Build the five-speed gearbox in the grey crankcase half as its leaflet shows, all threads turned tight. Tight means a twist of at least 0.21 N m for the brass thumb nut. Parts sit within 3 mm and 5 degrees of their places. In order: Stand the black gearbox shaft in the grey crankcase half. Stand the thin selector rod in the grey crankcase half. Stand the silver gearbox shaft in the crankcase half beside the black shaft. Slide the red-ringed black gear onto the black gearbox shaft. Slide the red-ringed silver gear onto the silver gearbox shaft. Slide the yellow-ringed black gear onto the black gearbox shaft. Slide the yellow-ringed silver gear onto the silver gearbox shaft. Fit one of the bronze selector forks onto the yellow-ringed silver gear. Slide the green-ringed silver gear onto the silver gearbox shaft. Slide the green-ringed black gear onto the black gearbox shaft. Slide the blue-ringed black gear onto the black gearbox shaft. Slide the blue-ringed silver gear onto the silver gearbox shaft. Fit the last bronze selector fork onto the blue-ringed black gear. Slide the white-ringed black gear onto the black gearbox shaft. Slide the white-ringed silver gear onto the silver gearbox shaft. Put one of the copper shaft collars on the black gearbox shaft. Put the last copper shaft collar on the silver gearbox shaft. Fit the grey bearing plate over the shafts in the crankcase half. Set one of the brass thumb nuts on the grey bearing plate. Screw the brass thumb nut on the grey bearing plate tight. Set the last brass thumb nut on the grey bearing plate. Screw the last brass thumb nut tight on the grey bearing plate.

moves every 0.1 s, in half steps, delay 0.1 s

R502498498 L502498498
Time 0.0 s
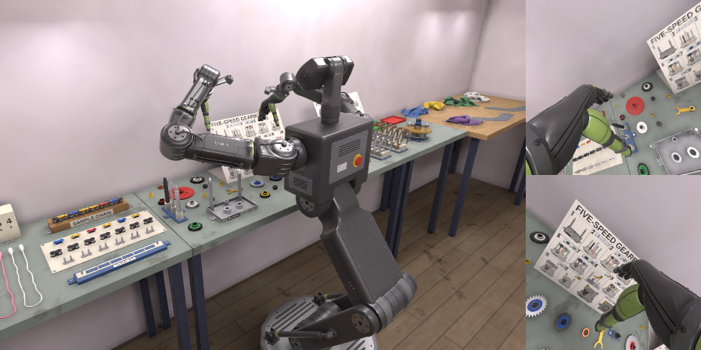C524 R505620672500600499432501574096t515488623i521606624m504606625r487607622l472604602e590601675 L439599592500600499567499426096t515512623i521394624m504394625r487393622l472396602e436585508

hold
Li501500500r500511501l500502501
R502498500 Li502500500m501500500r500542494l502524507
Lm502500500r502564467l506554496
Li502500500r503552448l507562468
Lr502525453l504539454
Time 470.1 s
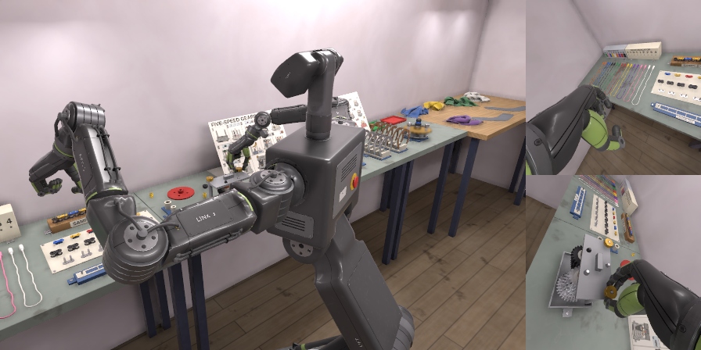C524 R474649601500600500402500482020t515529624i524565626m506564625r490540559l479539554e572590606 L385594441500599517600500499023t517480607i516427608m506456574r490460566l478461560e447585377

R504500502500572500500r500501498l500501498
R504500502500576500500
R504500500500580500500
R504500500500584500500r500501499l500501499
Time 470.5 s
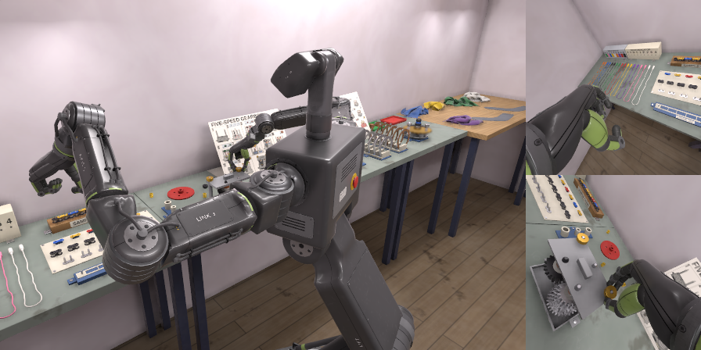C524 R474649601500600500407500536020t515529624i524565626m506564625r490541557l479540552e573589606 L385594441500599517600500499023t517480607i516427608m506456574r490460566l478461560e447585377

R504500500500596500500
R504500502500608500500
R502500502500614500500t501517495i498489497m499491496r499501499l500501500
R502500502500616500500t501516495i498490497e388500493
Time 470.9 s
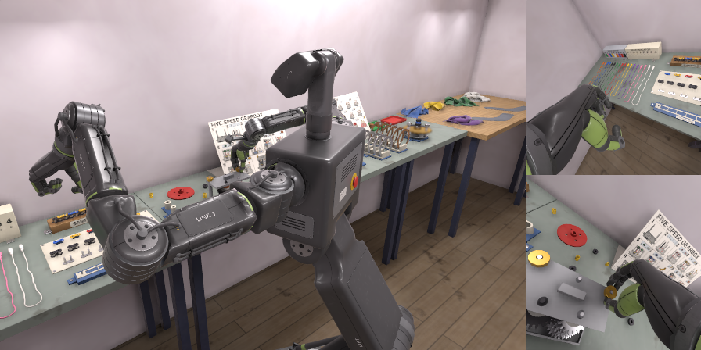C524 R474649601499600500455500589020t515529624i524564626m506563625r490542556l478541551e560590608 L385594441500599517600500499023t517480607i516427608m506456574r490460566l478461560e447585377

R504498500500616500500t501518494r499501499
R504500500498614498500t502521493i498490496e397482478 Le500500500
R504500500498614498500t502518494i499491497m500492497e403448470
R504498500500614498500t503519494e410436464
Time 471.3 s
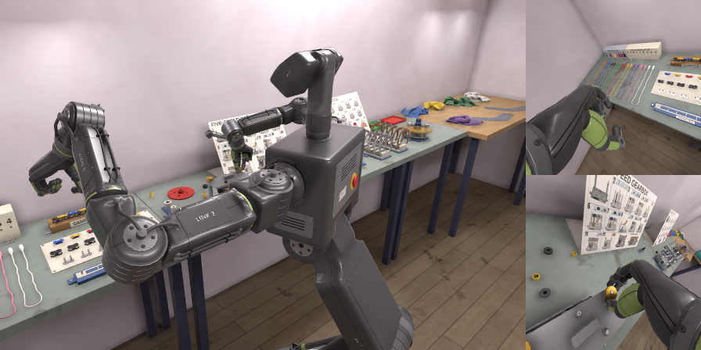C524 R474649601500600499537501593020t514528624i524563625m505563625r489543556l478542551e538589605 L385594441500599517600500499023t517480607i516427608m506456574r490460566l478461560e447585377

R504498500500616500500t503520494i498490497m500491497e424442461
R502496500500612502500e440458465
R502496500500572502500
R502496500500528500500
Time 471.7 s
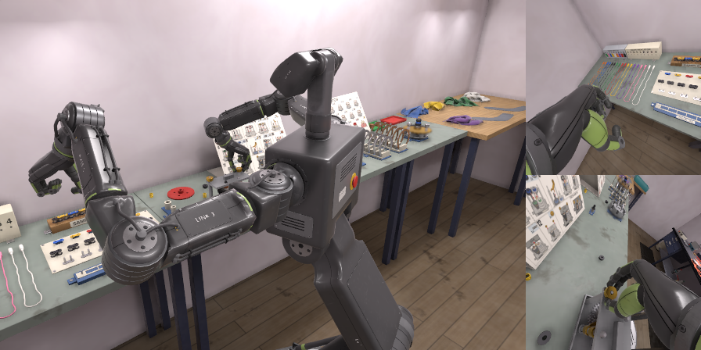C524 R473649601500600501593500537020t514528624i524564625m506563625r489543556l478542551e522577598 L385594441500599517600500499023t517480607i516427608m506456574r490460566l478461560e447585377

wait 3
Rt502511497i499494498m500495498
Rt500501500i500499500m500499500
Rt500498500i500502500m500502500
Rt500496500i500504500m500504500
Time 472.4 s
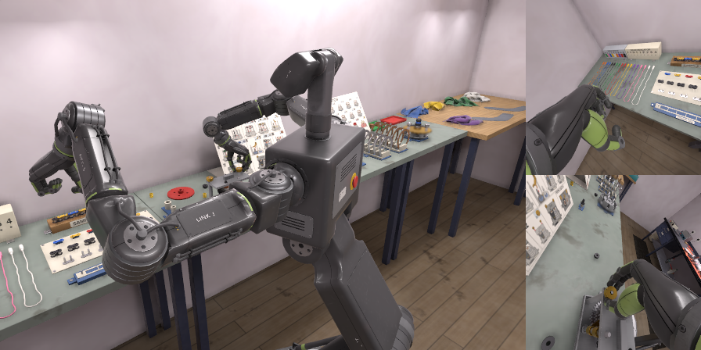C524 R474649601500600501595499532022t514527624i524565626m506564626r489543556l478542551e520577597 L385594441500599517600500499023t517480607i516427608m506456574r490460566l478461560e447585377

Rt500493500i500508500m500509500r500499502l500499501
Rt501493500i500508500m500508500r500499504l500498504
Rt501496500i500505500l501497504
Rt501499500i500501500r500499506l501499505
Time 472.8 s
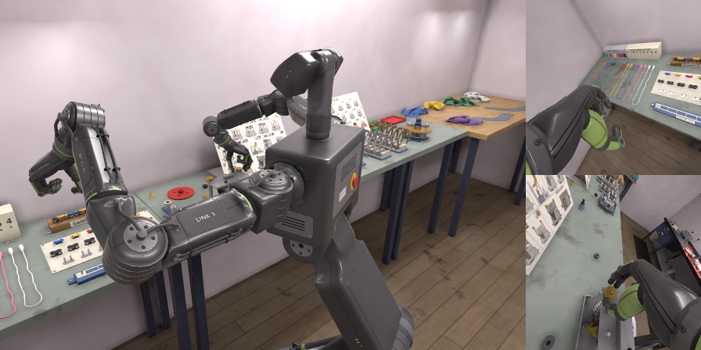C524 R473649601500600501595500532037t514520624i524573626m506572626r490542559l478540553e520577597 L385594441500599517600500499023t517480607i516427608m506456574r490460566l478461560e447585377

R504500502500480502500r500500504e502490500
R504500502500440500500r500500503l501500503
R504498502500410500500m501499500r500500502
R504498500500398500500r500500502l500500502e545478516
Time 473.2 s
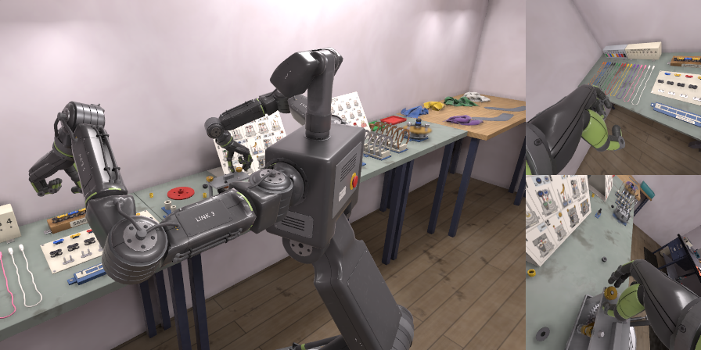C524 R473649601500600500581500558038t515520624i524573626m506573626r490541563l479539558e522575597 L385594441500599517600500499023t517480607i516427608m506456574r490460566l478461560e447585377

R506498500500396500500l500500502
R504500502500396500500r500500501
R504500502500396500500r500499501
R504500502500396500500e595520528
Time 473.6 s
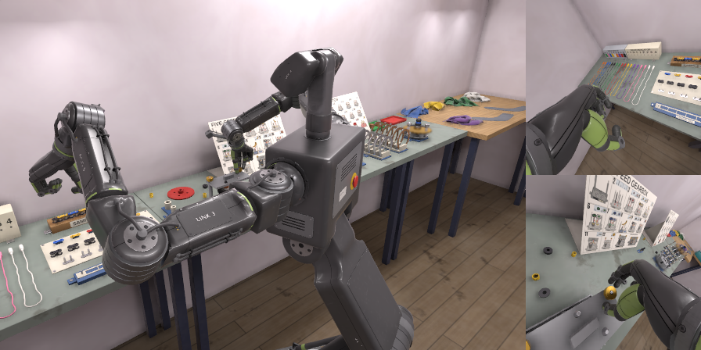C524 R474649601500600500517500598037t515520624i524573626m507573626r490541565l478539560e534572601 L385594441500598517600500499023t517480607i516427608m506456574r490460566l478461560e447585377

R504500500500396500500e603540525
R502498502502398500500
R504498502502398500500
R502498502500402500500
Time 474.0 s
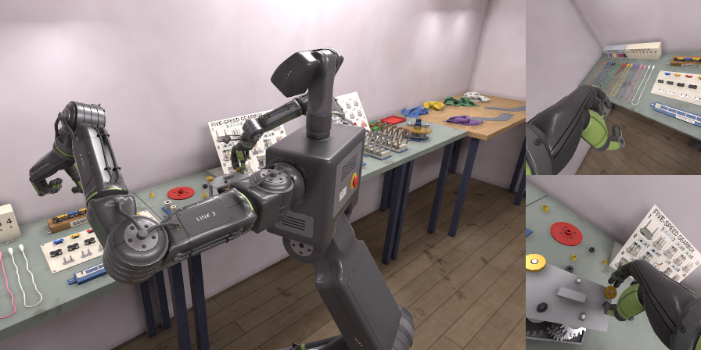C524 R474649601500600500452500588037t515520624i524573626m507573626r490540566l478539560e555577606 L385594441500599517600500499023t517480607i516427608m506456574r490460566l478461560e447585377

R502498502500408502500e568514495
R502500504498420502500
R502500502498430500500
R500498502500434500500
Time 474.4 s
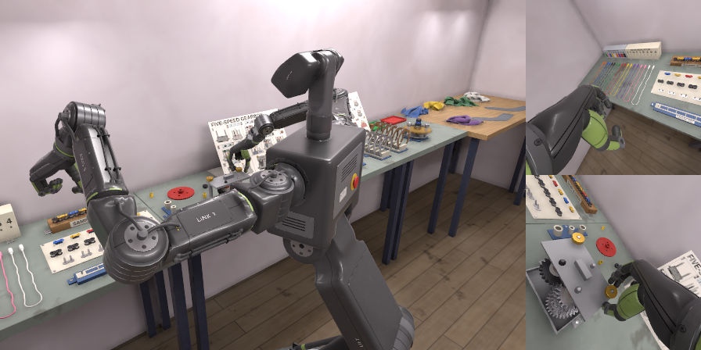C524 R474649601500600500405500532037t515520624i524573626m507573626r490540566l478539560e570581606 L386594441500599517600500499023t517480607i516427608m506456574r490460566l478461560e447586377

R500498502500434500500e508516502
R502498502500434500500
R504498502502434500500e492528504
R502498500502428502500e478540507
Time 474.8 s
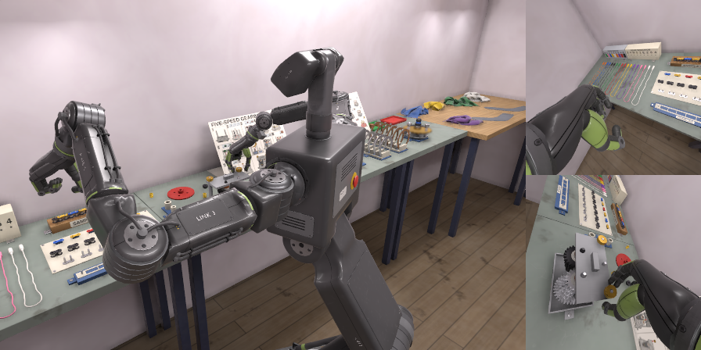C524 R474649602501600500401501484037t515520624i524573626m507573626r490540566l478539560e572583606 L385593441500599517600500499023t517480607i516427608m506456574r490460566l478461560e447585377

R502498498500420500500
R500498498500432500500
R500498498500462502500
hold
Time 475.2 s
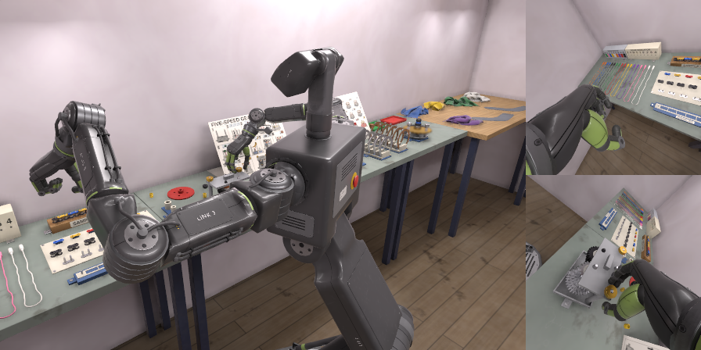C524 R474649602500600500421500439037t515520624i524573626m507572626r490540566l478539560e565589607 L385594441500599517600500499023t517480607i516427608m506456574r490460566l478461560e447585377

hold
hold
hold
R500500500
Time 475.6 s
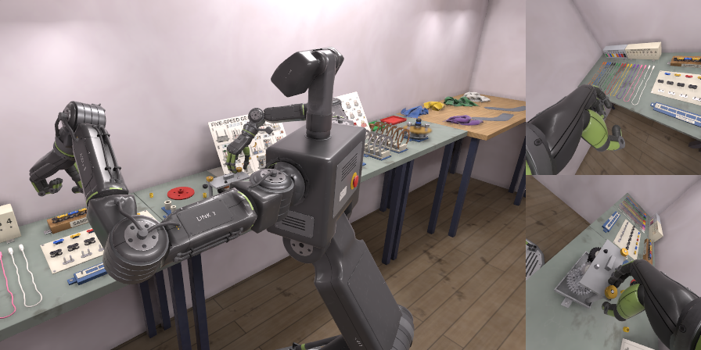C524 R474649602499600500422500438037t515520624i524573626m507572626r490540566l478539560e565589607 L386593441500599517600500499023t517480607i516427608m506456574r490460566l478461560e447585377

hold
R502500500
R502500500
hold
Rm499501500
Rt500504500i500495500m500494500
hold
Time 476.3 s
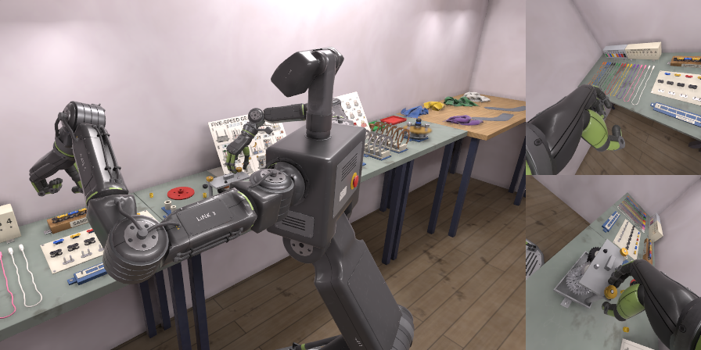C524 R474649602499600500422500438037t515520624i524572625m507572626r490540566l478539560e564589607 L385594441500599517600500499023t517480607i516427608m506456574r490460566l478461560e447585377

Rt500504500i500494500
Rt500504501i500494500m500494500
Rt500504500i500494500m500494500
Rt500504500i500494500m500497500
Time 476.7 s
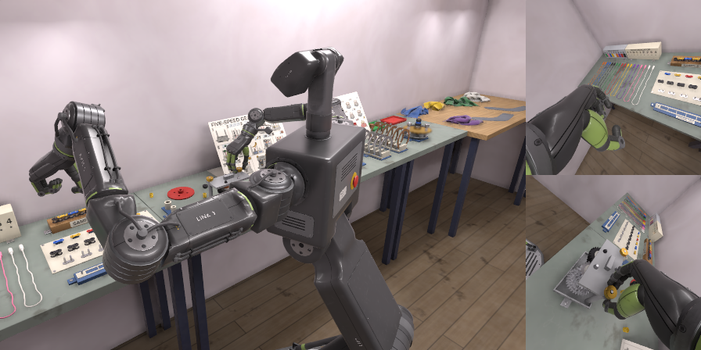C524 R473649602499600500422500438027t515525624i524567626m507566626r490540566l478539560e564589607 L385594441500599517600500499023t517480607i516427608m506456574r490460566l478461560e447585377

Rt500506499i500499499m500500499
Rt500506499i499495499m499495498
Rt501520494i498489496m499488495r500500498l501500498
Rt503531487i497481493m499482492r500500497
Rt504535485i497480493m499481491l501500497
Ri497480493m499481491r500500497l501500497
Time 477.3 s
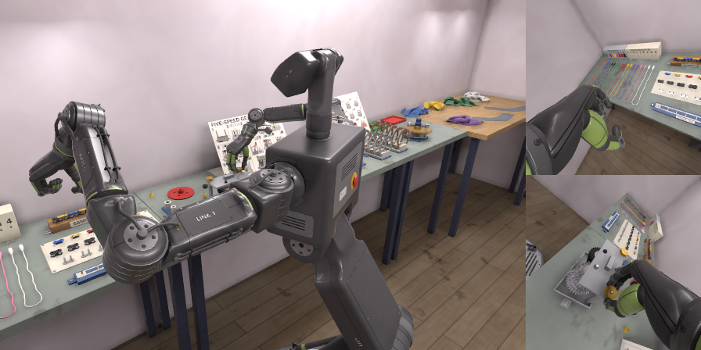C524 R473649601499600500422500438019t515529624i524564625m506563625r490540564l479539558e564589607 L385594441500599517600500499023t517480607i516427608m506456574r490460566l478461560e447585377

R504500500500516500500r500500497
R504500500500546498500l501500498
R506502502500570498500r500500497l500500498
R506502502500578500500
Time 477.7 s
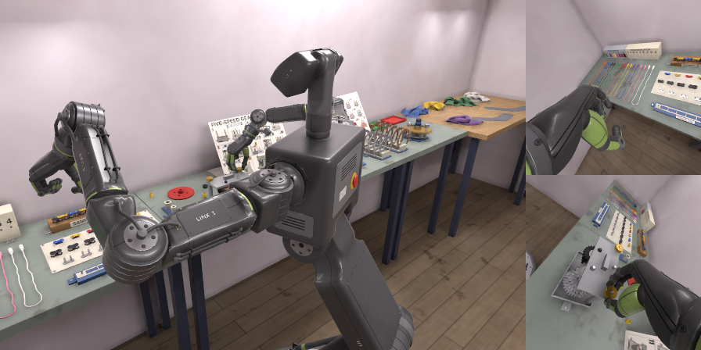C524 R474649601500600500410500456018t514530624i525563625m506563625r490540561l479539555e567589607 L385594441500599517600500499023t517480607i516427608m506456574r490460566l478461560e447585377

R506502502500576500500t506534485r500501497l500500498
R504502502500574500500
R504502500500574500500r500501498l500501498
R504502500500578500500
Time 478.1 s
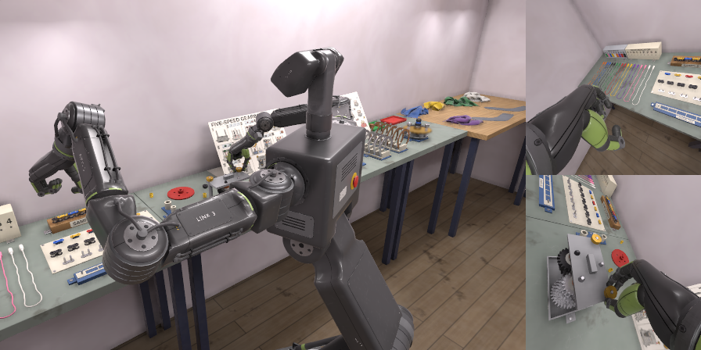C524 R474649601500600500400500510018t514530624i525563625m506563625r490541558l479539553e573588606 L385594441500599517600500499023t517480607i516427608m506456574r490460566l478461560e447585377

R504502500500580500500
R504502500500588500500r500501499l500501499
R504502502500600500500
R502500500500608500500
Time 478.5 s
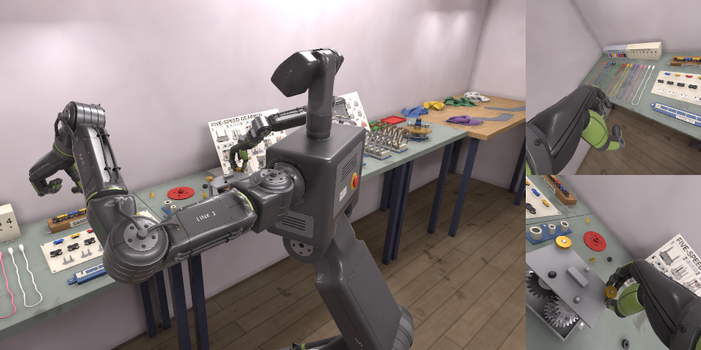C524 R474649601500600500419500558018t514530624i525564626m506563625r490541557l478540552e569588607 L385594441500599517600500499023t517480607i516427608m506456574r490460566l478461560e447585377

R502500500502610500500t506534485i496480492m499483492r499502499l500501500
R502500502502610500500e387500491
R502500502500612500500
R502500500500612500500e399486478 Le500502500
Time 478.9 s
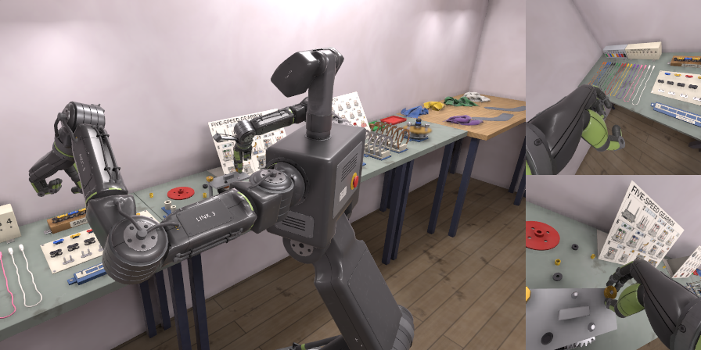C524 R474649601499600500494500600018t514529624i525563625m505562625r490543556l478542551e548589607 L385594441500599517600500499023t517480607i516427608m506456574r490460566l478461560e447585377

R502500500500610498500e407458472
R502500498500596498500e419456470
R500498496500576500500t510534484e439464473
R500498494500562500500e453472476
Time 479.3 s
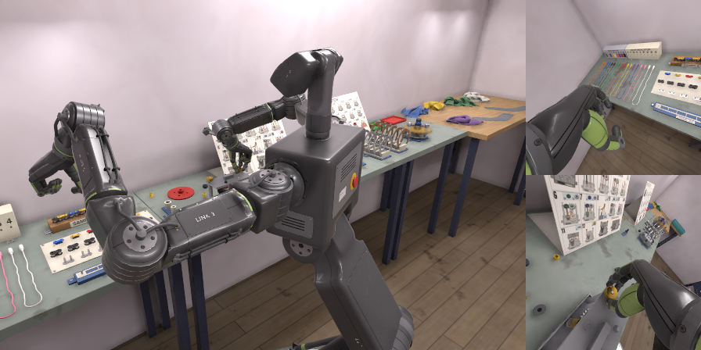C524 R473649601500600500563500578017t510530624i525563625m505563625r489543556l478542551e530583602 L385594441500599517600500499023t517480607i516427608m506456574r490460566l478461560e447585377

R500498492500558500500e461476478
R500498492500556500500t513533485i495480492m501481491e463480478
R498498490500556502500e469488481
R498498490498542502500e479494487
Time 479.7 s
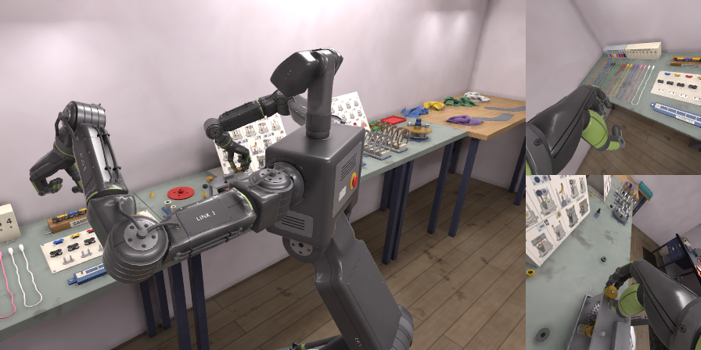C524 R473650601501600501587499549017t508531623i526563625m506565626r489543556l478542551e522577597 L385594441500599517600500499023t517480607i516427608m506456574r490460566l478461560e447585377

Rt517533486m496478490
hold
Rt519533485m496477489
hold
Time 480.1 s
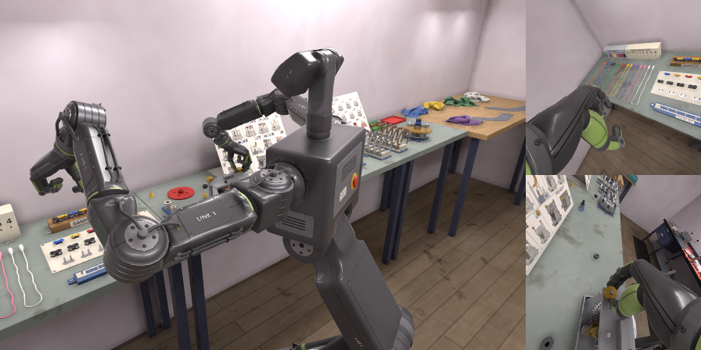C524 R474649601501600501594498533019t507531623i523563625m506566627r489543556l478542551e519576596 L386593441500599517600500499023t517480607i516427608m506456574r490460566l478461560e447585377

Rt521533485m498476488
hold
hold
Rt515531487i497481493m499477489
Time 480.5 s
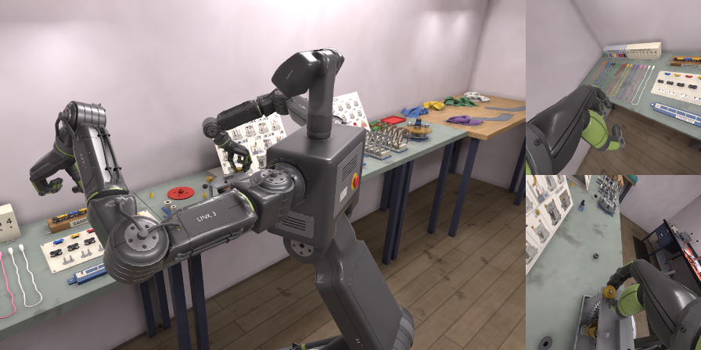C524 R474649600502600501594498533020t509531623i523564626m505567627r489543556l478542551e519576596 L386593441500599517600500499023t517480607i516427608m506456574r490460566l478461560e447585377

R494498494498502504500t509514496i499491497m501489496
Rt500499500i501500500m501500500
Rt500497500i500502500m500503500
Rt500495500i499503500m500504500
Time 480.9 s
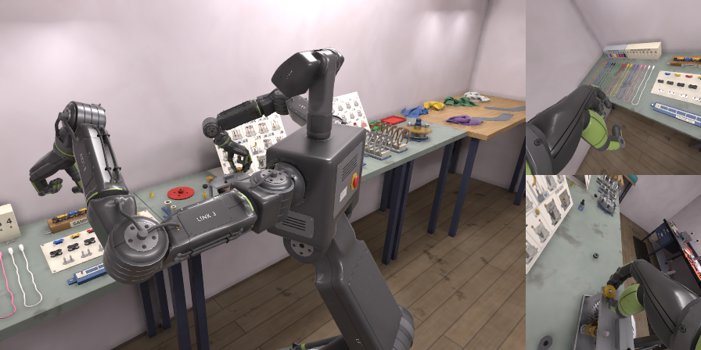C524 R474649600501600501594498533022t509531623i524566626m507569627r489543556l478542551e519576596 L385594441500599517600500499023t517480607i516427608m506456574r490460566l478461560e447585377

Rt502489500i499508499m500507498r500499502l500500501
Rt503491501r500498506l501498505
Rt504495501i500506499m499503498r500498504l501499503
Ri501500500m499499500r500498506l501498505
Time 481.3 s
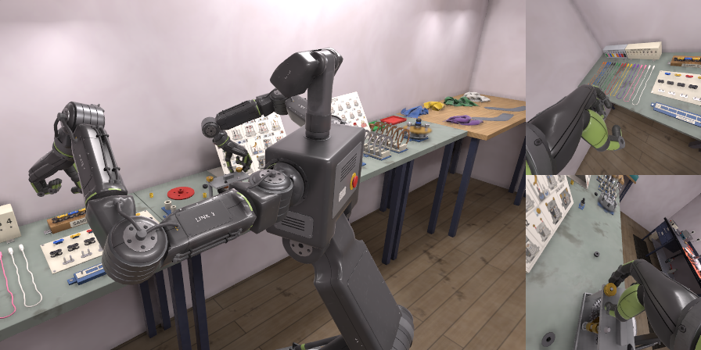C524 R472649600500600500595500533039t512521624i523574625m507576626r490542559l478540554e519576596 L385594441500599517600500499023t517480607i516427608m506456574r490460566l478461560e447585377

R504498504t503500500m500497500r500499505l501499504
R506500510t502500500i500497500
R509500512500476500500
R506498506500442500500t500501500i500498500m500497500r500500502l500500501
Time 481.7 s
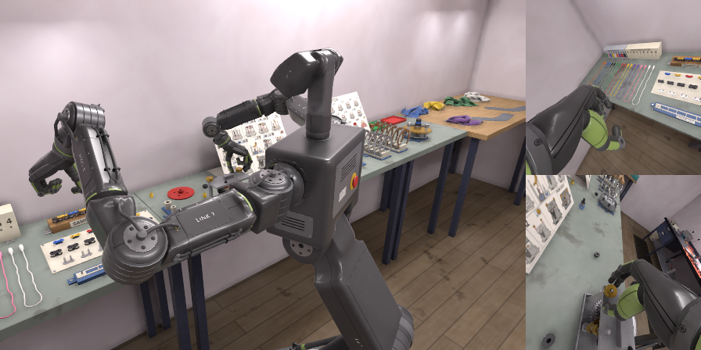C524 R473649601500600500594500534038t515520624i524574625m507573626r490540565l479539558e520576596 L385594441500599517600500499023t517480607i516427608m506456574r490460566l478461560e447585377

R506498502500446500500t500504500i500496500m500494500l500500501
R504498500500474500500i500496500
Rt500504500i500495500m500494500
Rt500504500i500495500m500494500
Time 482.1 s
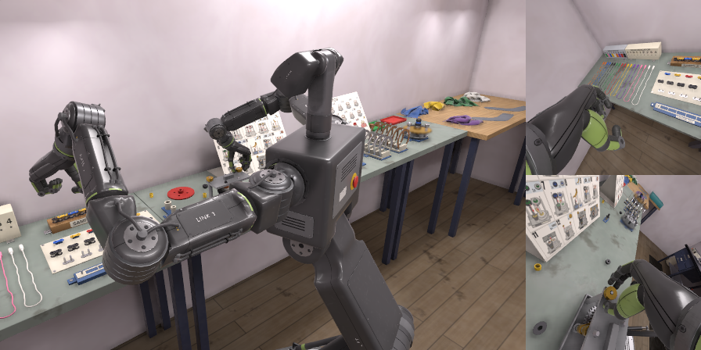C524 R474649601500600500580500560030t515523624i524570625m507568626r490540566l478539560e523574598 L385593441500599517600500499023t517480607i516427608m506456574r490460566l478461560e447585377

Ri500496500m500494500
Rt500504500i500495500m500499499
Rt500504500i500495500m500500499
Rt500499500i500495500
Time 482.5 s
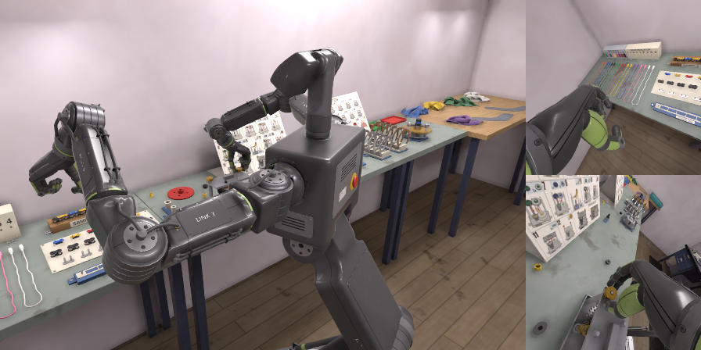C524 R474649601500600500580500560023t515526624i524565625m507565626r490540566l478539560e523574598 L385594441500599517600500499023t517480607i516427608m506456574r490460566l478461560e447585377

R502500500t501510498i499496499m499493498r500500499l501500499
Rt502524492i498489496m499486495r500500497l501500497
Rt504536485i497484493m499481492
Rt504536484i497482493r500500497
Rt504537484i497481493m499480491r500500497l501500497
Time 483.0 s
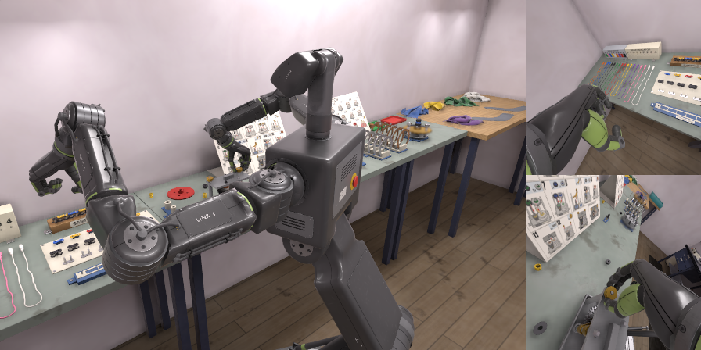C524 R474649601500600500580500560019t515528624i524563625m506563625r490540564l479539557e523574598 L385594441500599517600500499023t517480607i516427608m506456574r490460566l478461560e447585377

hold
R502498498500508500500r500500497
R498498496500520500500t504537483r500501497l500500498
R496500494500526502500
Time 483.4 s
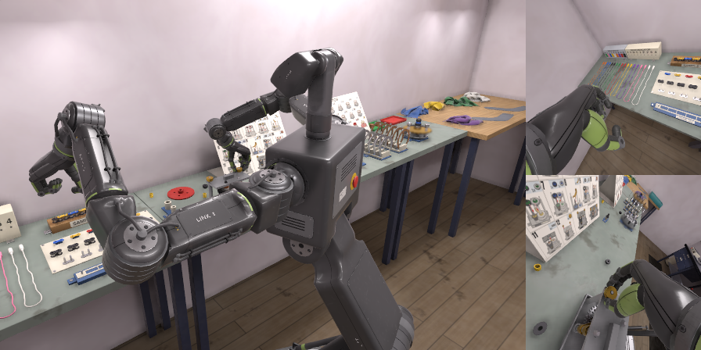C524 R474649601500600500581500558019t515529624i524563625m507563625r490540561l479539555e523575598 L385594441500599517600500499023t517480607i516427608m506456574r490460566l478461560e447585377

R496500492500528502500
R498498490498528502500t506535484i497481492m498478489r500501498l500501498
R498500490498528502500e486500493
R498500490498522502500e490500494
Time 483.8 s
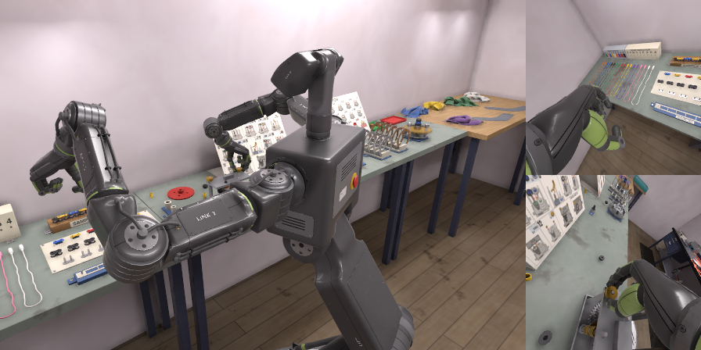C524 R473649601500600501591499541019t512530624i525563625m508565626r490541558l479539553e521576597 L385593441500599517600500499023t517480607i516427608m506456574r490460566l478461560e447585377

R498498490t510535484m495475488r500501498l500501499
hold
hold
Rt511535484r499501499l500501500
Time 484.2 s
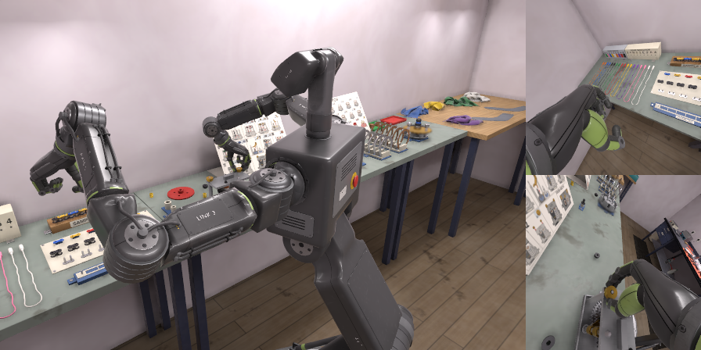C524 R473649601500600501595499533018t511530623i526562625m512565626r490542556l478541551e520576596 L386593441500599517600500499023t517480607i516427608m506456574r490460566l478461560e447585377

hold
Rt512535484
hold
Rt512532486i495483493
Rt505515495i497492497m496489496
Rt499500500i500501500m500501500
Rt500497500i500502500m501502500
Rt500495500i500503500m502503500
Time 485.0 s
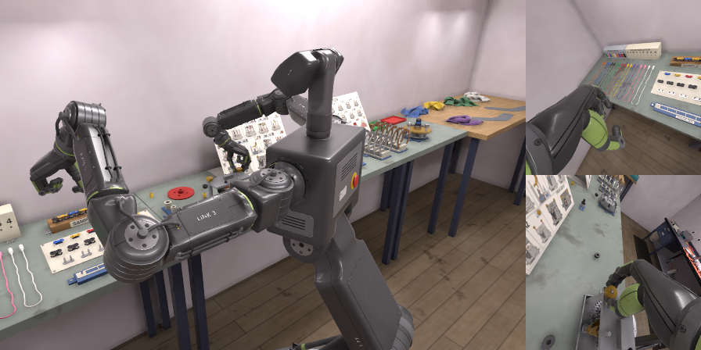C524 R473649601500600501594500533020t512530623i526564625m511567626r489543556l478542551e520576596 L386593441500599517600500499023t517480607i516427608m506456574r490460566l478461560e447585377

Rt501490501i499508500m499507499r500499502l500499501
R500500496500500500500t502492500i498507499m496506498r500498506l501498505
Rt502495500i497506499m495504498r500499505l501499504
Rt502499500i497502499m496500499r500499503l501498504
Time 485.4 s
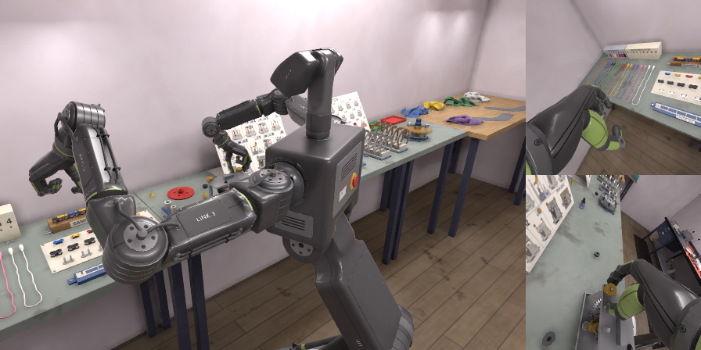C524 R472649600500600500594500533036t513522624i526573625m511574626r490542558l478541552e519576596 L385594441500599517600500499023t517480607i516427608m506456574r490460566l478461560e447585377

Ri499499500m497498500r501498504l501499504
Rl501499504
Rm499498501l500500503
Rr500500502
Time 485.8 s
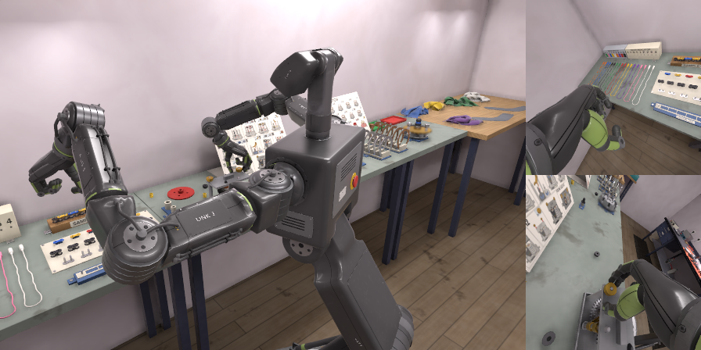C524 R472649600500600500595500533038t514521624i524574625m506574625r490539563l479539558e519576596 L385594440500599517600500499023t517480607i516427608m506456574r490460566l478461560e447585377

R504498500t501500500i500501500m500501500r500501502l500500501
R504484500t501505499i500498500m500498499r500501501
R504464500t500500501i500499500m500499500r500501501e504476496
R508440498t500499500m500499500e508454492
